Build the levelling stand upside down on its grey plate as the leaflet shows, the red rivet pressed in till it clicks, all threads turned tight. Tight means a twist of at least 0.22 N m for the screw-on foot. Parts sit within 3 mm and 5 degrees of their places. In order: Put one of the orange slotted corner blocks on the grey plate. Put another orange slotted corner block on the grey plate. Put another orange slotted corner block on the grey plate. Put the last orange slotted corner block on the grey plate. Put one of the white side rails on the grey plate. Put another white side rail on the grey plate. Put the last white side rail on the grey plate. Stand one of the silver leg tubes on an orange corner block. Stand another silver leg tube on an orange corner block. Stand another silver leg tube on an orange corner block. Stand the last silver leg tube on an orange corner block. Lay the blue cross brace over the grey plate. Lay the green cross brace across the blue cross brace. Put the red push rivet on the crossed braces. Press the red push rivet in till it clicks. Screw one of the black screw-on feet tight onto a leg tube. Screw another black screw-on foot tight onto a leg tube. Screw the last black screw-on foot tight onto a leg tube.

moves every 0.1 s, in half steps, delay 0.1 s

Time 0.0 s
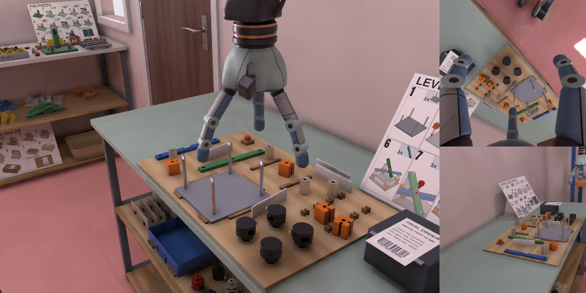C524 R510561388500600500424500565142t500418647i571541647m429541647e461463326

hold
B501501500
B503504500
B506509500
B510514500
B513518499
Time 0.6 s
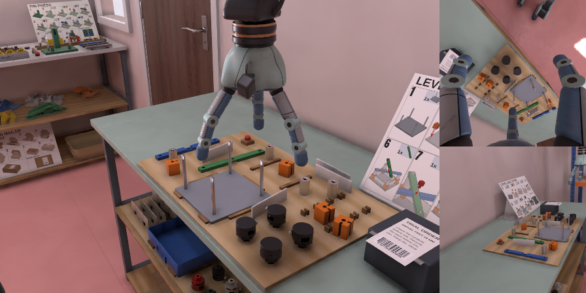C524 R510561390500600500424500565142t500418647i571541647m429541647e460463330

B516522499
B518525500
B520527500
B522530499
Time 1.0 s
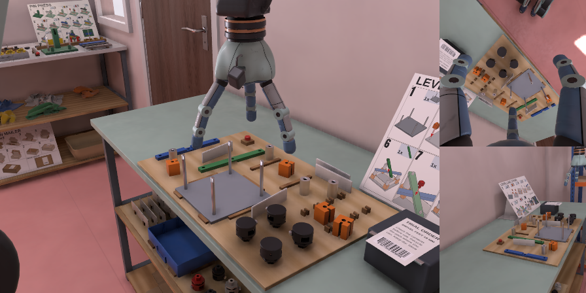C524 R507561403500600500424500565142t500418647i571541647m429541647e458463343

B525534499
B526536499
B527536499
B527536500
